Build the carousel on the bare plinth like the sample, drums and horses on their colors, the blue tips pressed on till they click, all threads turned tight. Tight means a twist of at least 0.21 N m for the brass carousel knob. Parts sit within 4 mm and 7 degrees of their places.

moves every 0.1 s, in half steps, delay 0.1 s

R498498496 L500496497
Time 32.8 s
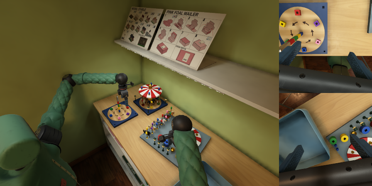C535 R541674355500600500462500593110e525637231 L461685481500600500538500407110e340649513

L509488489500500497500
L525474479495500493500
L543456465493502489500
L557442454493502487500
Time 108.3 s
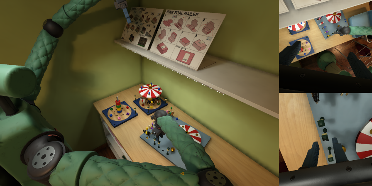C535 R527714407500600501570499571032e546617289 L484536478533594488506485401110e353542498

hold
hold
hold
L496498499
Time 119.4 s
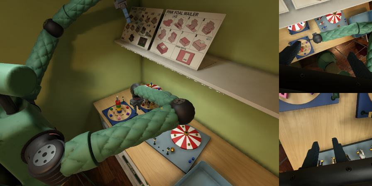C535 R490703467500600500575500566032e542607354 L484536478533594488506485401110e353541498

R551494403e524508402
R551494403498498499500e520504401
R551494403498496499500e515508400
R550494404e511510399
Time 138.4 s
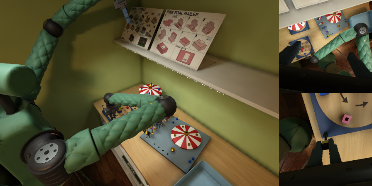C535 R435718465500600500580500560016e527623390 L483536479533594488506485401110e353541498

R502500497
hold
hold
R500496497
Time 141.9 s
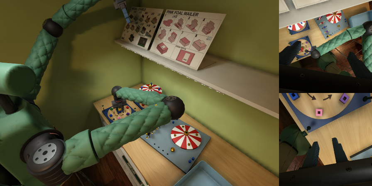C535 R458704469500600500594500533032e535615375 L483536478533594488506485401110e353541498

R606494515500534500500e519502456
R607492516501534498500
R607492516501534498500
R607494516500534500500
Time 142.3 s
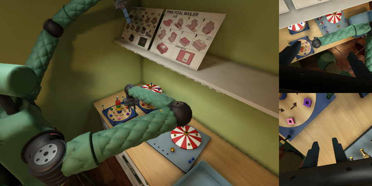C535 R482704472500600500600500508032e540615365 L483536478533594488506485401110e353541497

R607494516500534500500
R606494518501534498500e506508487
R606494518500532497500e503508492
R606492518498534499500e501510498
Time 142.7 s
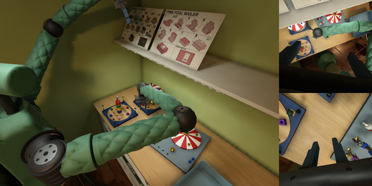C535 R503703476500600500599500485032e541616360 L484536478533594488506485401110e353541498

R604494516500534500500e499510504
R606492518501534498500
R606492518501532498500
R604492516501532498500
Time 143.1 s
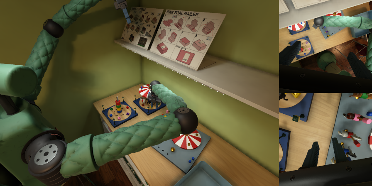C535 R527702480499600500592500461032e542616357 L484536478533594488506485401110e353542497

R603492515501534498500
R606492518501534498500
R602494517498532499500
R586502514498528499500
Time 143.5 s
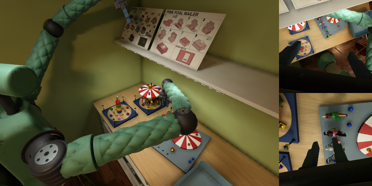C535 R550701484499600500579501439032e542618358 L484536478533594488506485401110e353542497

R558516510501518498500
R529520505501508498500
hold
R498500499
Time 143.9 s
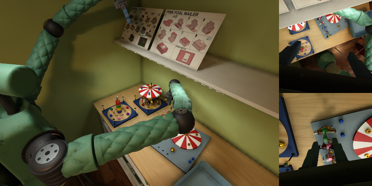C535 R562705486499600500571501430032e541621362 L484536478533594488506485401110e353542497

hold
hold
hold
hold
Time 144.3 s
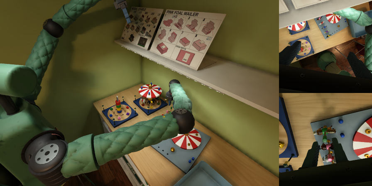C535 R562705485500600500571500430032e541621362 L484536478533594488506485401110e353542497

R496496502
hold
R494496501
hold
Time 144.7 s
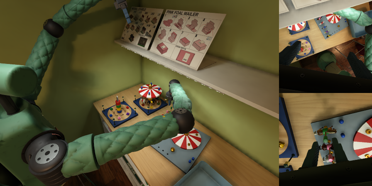C535 R562705486500600500571500430032e541621362 L484536478533594488506485401110e353542497

hold
R498514499
R498534499e490526528
R497538500
R499528502500500497500
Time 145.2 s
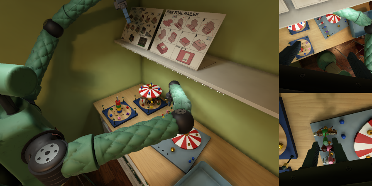C535 R562709486499600500571500430032e541623363 L484536478533594488506485401110e353541498

R497516500
R497500500
hold
R497494498500500500468
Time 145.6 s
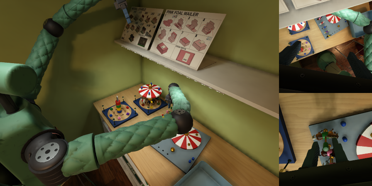C535 R562713486500600500571499430032e540624364 L484536478533594488506485401110e352541498

hold
R497496500
hold
hold
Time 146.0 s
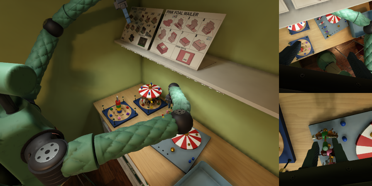C535 R562713486500600500571500430032e540624364 L484536478533594488506485401110e352541498

hold
hold
hold
hold
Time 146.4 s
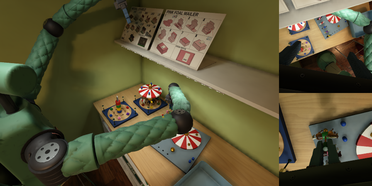C535 R562713486500600500571500430011e540624364 L484536478533594488506485401110e352541498

hold
R496486499
R496468499
R487442500
R468420502
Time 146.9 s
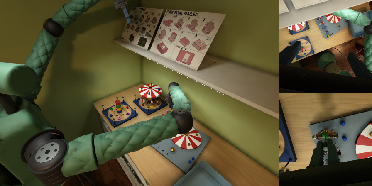C535 R562710486500600500571500430011e541623364 L484536478533594488506485401110e352541498

R441416507500506500500
R416432510500514500500
R400450513500518500500e488476528
R390460513500522500500
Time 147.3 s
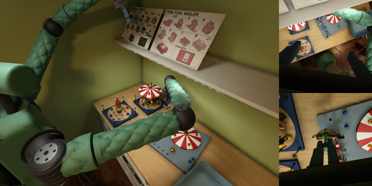C535 R551695487501600500568500427011e541615362 L483536478533594488506485401110e352541498

R391464508499522502500
R391464506499522502500
R392466501500522500500
R389466499500524500500
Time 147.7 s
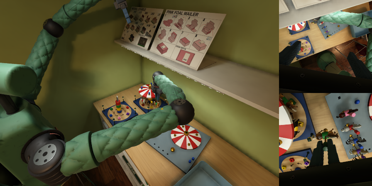C535 R524686490501600500553500415011e539607365 L484536478533594488506485401110e353541498

R390466497500524500500e484478530
R391466493500522500500
R387468487499522502500
R390470484499522502500
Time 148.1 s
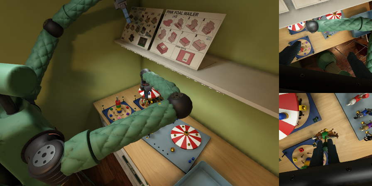C535 R504681489501600500539500408011e536602368 L484536478533594488506485401110e353541498

R391472480500522500500
R392472476502522501500
R393474471500522503500e482482529
R394476470499522502500
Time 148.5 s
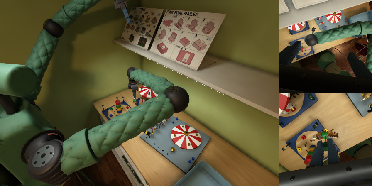C535 R477674484501600501521500402011e533595373 L483536478533594488506485401110e353541498

R390478474500522500500
R390484484500522500500
R386492499499524502500
R392500517499522502500
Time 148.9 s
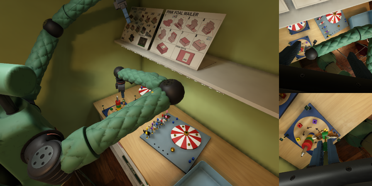C535 R456671479501600500506500400011e528590379 L483536478533594488506485401110e353541498

R396512538500522500500e442500589
R413522559500524500500
R428530575500524500500
R446536585502522501500
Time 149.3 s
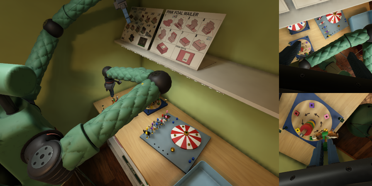C535 R433675490501600499486499401011e513590402 L483536479533594488506485401110e353541497

R456544585503522500500
R461554581503522500500
R468568569503522500500
R477586548502522501500
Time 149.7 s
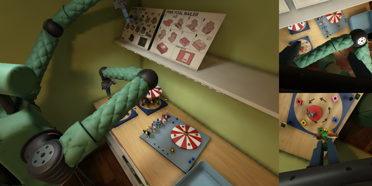C535 R424684506501600499472499404011e503596414 L483536479533594488506485401110e353541497

R489584527502518501500
R498564509503510500500
R501536498501504498500
R501514496500502500500
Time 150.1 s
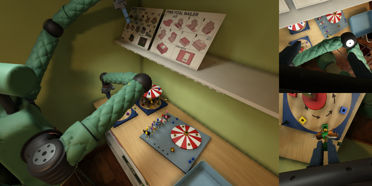C535 R420701514500600500460500408011e497606421 L483536479533594488506485401110e353541497

hold
hold
hold
hold
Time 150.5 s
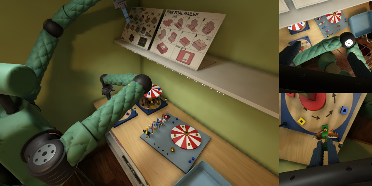C535 R420703514500600500459500409011e497607422 L483536479533594488506485401110e353541497

hold
R505496494
hold
hold
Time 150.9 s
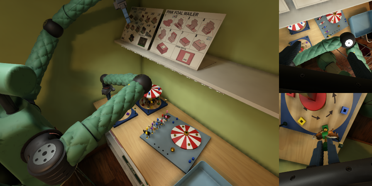C535 R421703514500600500459500409011e497607422 L483536479533594488506485401110e353541497

hold
R500496497
hold
R500498497
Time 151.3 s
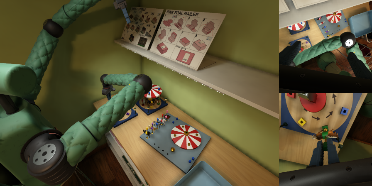C535 R421703513500600500459500409011e498607421 L483536479533594488506485401110e353541497

R498500499
R498502499
R500504497
R500506497
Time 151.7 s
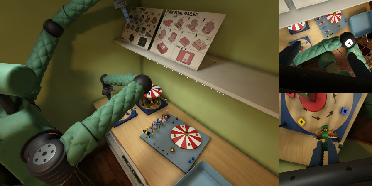C535 R421704514500600500459500409011e497608422 L483536479533594488506485401110e353541497

R500508497
R500508497
R500508497
R500506497
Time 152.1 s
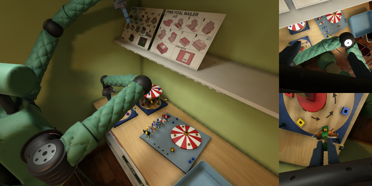C535 R421706514500600500459500409011e497609422 L483536479533594488506485401110e353541497

R500506497
R500504497
hold
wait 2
R500498497
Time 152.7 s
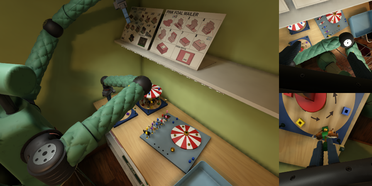C535 R421708514500600500459500409011e497610422 L483536479533594488506485401110e353541497

hold
hold
hold
R500496497
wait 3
R500496497500500500519
hold
hold
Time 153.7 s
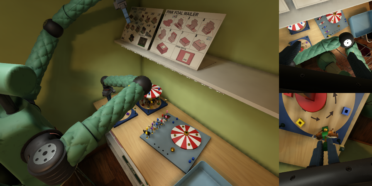C535 R421708514500600499459499409014e497610423 L483536479533594488506485401110e353541497

hold
R501496496
R501480496
R501458496
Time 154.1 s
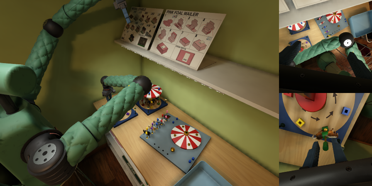C535 R421707514500600499459499409030e497609422 L483536479533594488506485401110e353541497

R509430492502492501500
R520408485502482501500
R542406472500476500500
R564418464500474500500
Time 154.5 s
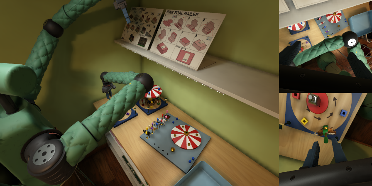C535 R424692512500600500467500406030e502600416 L483536479533594488506485401110e353541497

R583438453500472500500
R591458450500470500500
R596472446500470500500
R595484445500472500500
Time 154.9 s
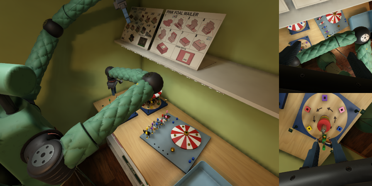C535 R440681504500600501486501401030e513596404 L483536478533594488506485401110e353541497

R596496443498472499500e556508427
R597504442498470499500
R596508441500470500500
R597514442500472500500
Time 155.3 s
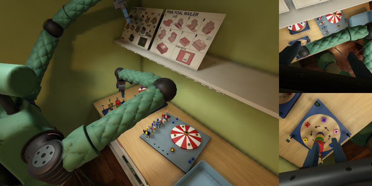C535 R463680490500600500511500401030e529597382 L483536479533594488506485401110e353542497

R596520443500472500500
R596524443498472499500
R590524444498472499500e533524432
R590526444500470500500e531526432
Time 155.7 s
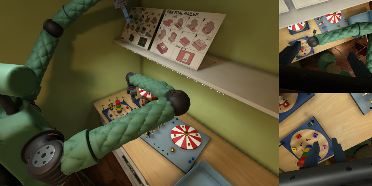C535 R484685478500600500531500405030e538602365 L484536478533594488506485401110e353542497

R592528445500470500500e529532431
R588532447500472500500e524534437
R588534447501472498500e521534438
R586534446501472498500e518532442
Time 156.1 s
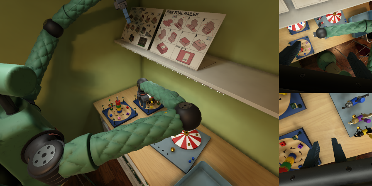C535 R505692466499600500552501414030e544607347 L484536478533594488506485401110e353541497

R585538445498472499500e515532446
R583542446498472499500e513532449
R570540453500478500500
R549528467500486500500
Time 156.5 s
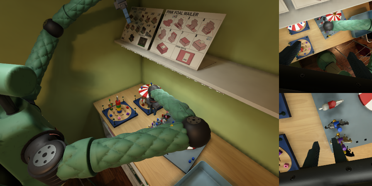C535 R524702455499600500568500427030e547613333 L484536478533594488506485401110e353542498

R525514481
R505504494
hold
hold
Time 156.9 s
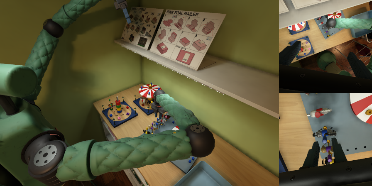C535 R529705451499600500572501430030e548614331 L484536478533594488506485401110e353542498

hold
hold
R497496500
R494496501
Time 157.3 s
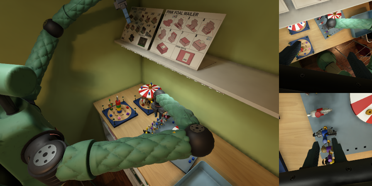C535 R529705451499600500571500430030e548614331 L484536478533594488506485401110e353542498

hold
hold
hold
R497496500
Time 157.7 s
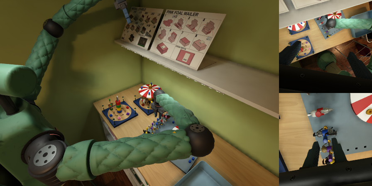C535 R528705452499600500571500430030e548614331 L484536478533594488506485401110e353542498

R497504500
R497522500501500498500
R497534500
R497534500
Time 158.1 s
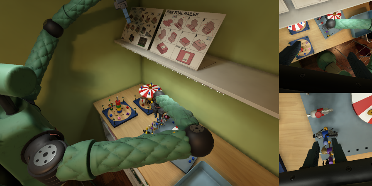C535 R528709452500600501571500430030e548616332 L484536478533594488506485401110e353542498

R497524500
R497510500
hold
R497496498498500499470
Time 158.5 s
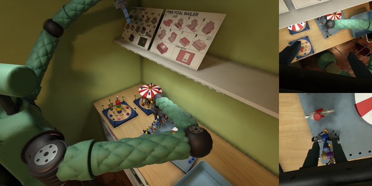C535 R529713452500600501571500430030e548618332 L484536478533594488506485401110e353542498

hold
hold
hold
hold
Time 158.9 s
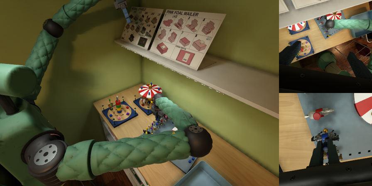C535 R528713452500600500571500430011e548618333 L484536478533594488506485401110e353542498

hold
R497496500
R497482500
R494460501e498486509
R485432503e497474510
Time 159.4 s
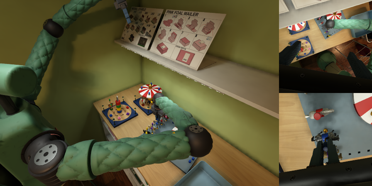C535 R528710452500600500571500430011e548616332 L484536478533594488506485401110e353542498

R473410509500502500500e496466512
R447414519500504500500e492466532
R419436528500504500500
R400464536500504500500
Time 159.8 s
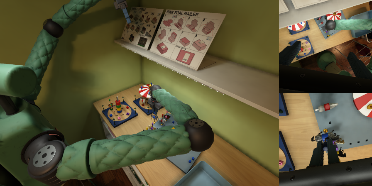C535 R520694455500600500570500429011e547609333 L483536478533594488506485401110e352542498

R395488539500504500500
R392500540500506500500e482502588
R391504538e479500588
R391504538500504500500e477502587
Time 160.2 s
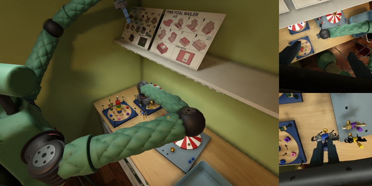C535 R495693464501600500567500426011e543606351 L484536478533594488506485401110e353542498

R391502538500504500500e472508593
R391502538500504500500e470508593
R391502538500504500500e466508591
R393504538502504501500e462510590
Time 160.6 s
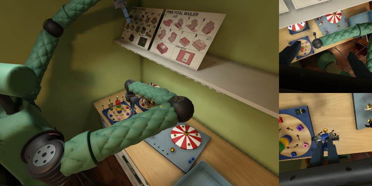C535 R475694472501600500565499424011e538605365 L484536478533594488506485401110e353541498

R395504536502504501500
R395502536500504500500
R395504536500504500500
R393502538500506500500
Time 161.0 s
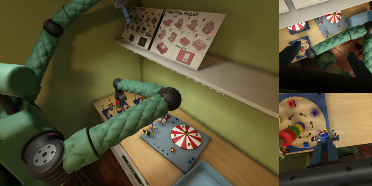C535 R452695480501600500563499422011e530606384 L483536479533594488506485401110e353542497

R396502538e442510586
R397508536502504501500e441514581
R403514533502504501500e443524575
R431524522e455528556
